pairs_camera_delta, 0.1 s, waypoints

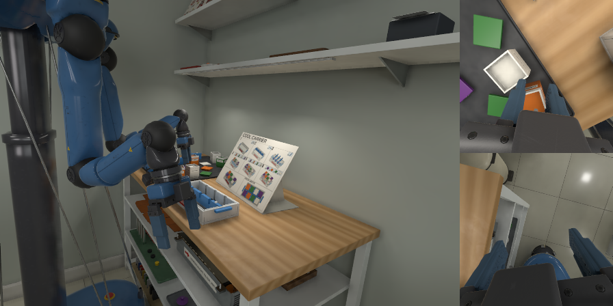R -114 183 587, 20 98 4, -51 14 -85, 94. L -219 35 1323, 11 97 22, -18 24 -96, 32. Base. Camera 1232, 6 -98 -20

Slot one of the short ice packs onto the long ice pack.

R: position x=+0 y=+0 z=+0 | L: position x=-26 y=-13 z=+76 rotation rx=+0.1 ry=-12.5 rz=-1.2 | base forward=+0 left=+0 turn_left=+0.0
